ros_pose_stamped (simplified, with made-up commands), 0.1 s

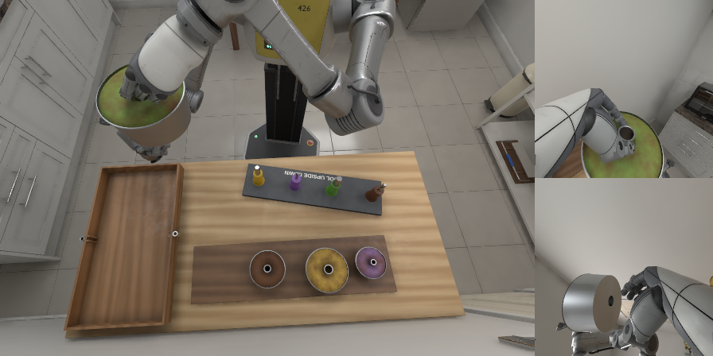R 548 -282 450, -26 59 77, 91 41 -1, 68, tips 12 8 134, 25 93 136, 6 93 135, -11 94 131. L 575 -231 609, -14 -70 -70, -98 19 0, 16, tips 15 -28 134, 16 -72 135, 7 -49 67, -11 -47 60. Base. Camera 852 42 937, -38 -7 -92, -14 99 -1
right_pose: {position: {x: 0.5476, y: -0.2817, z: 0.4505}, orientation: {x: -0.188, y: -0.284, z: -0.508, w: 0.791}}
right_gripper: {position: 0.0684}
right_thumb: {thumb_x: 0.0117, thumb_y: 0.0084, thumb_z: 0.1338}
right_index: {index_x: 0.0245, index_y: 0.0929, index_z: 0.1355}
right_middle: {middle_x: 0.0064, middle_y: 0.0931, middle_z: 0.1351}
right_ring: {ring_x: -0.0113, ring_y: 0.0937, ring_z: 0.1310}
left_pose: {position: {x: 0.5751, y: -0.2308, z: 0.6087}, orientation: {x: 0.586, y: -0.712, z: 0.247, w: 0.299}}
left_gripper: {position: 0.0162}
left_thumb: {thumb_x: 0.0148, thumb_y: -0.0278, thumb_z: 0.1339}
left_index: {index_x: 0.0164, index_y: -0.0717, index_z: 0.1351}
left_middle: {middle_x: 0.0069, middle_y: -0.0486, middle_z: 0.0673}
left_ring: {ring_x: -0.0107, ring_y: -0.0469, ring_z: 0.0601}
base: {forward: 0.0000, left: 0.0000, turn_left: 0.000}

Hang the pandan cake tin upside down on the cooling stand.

right_pose: {position: {x: 0.5575, y: -0.2644, z: 0.4617}, orientation: {x: -0.123, y: -0.244, z: -0.548, w: 0.790}}
right_thumb: {thumb_x: 0.0116, thumb_y: 0.0087, thumb_z: 0.1338}
right_index: {index_x: 0.0245, index_y: 0.0927, index_z: 0.1355}
right_middle: {middle_x: 0.0065, middle_y: 0.0924, middle_z: 0.1350}
right_ring: {ring_x: -0.0113, ring_y: 0.0935, ring_z: 0.1310}
left_pose: {position: {x: 0.5394, y: -0.2449, z: 0.6224}, orientation: {x: 0.572, y: -0.723, z: 0.241, w: 0.304}}
left_gripper: {position: 0.0009}
left_thumb: {thumb_x: 0.0178, thumb_y: -0.0538, thumb_z: 0.1259}
left_index: {index_x: 0.0203, index_y: -0.0472, index_z: 0.1263}
left_middle: {middle_x: 0.0069, middle_y: -0.0484, middle_z: 0.0676}
left_ring: {ring_x: -0.0106, ring_y: -0.0463, ring_z: 0.0605}
base: {forward: 0.0001, left: -0.0002, turn_left: -0.001}
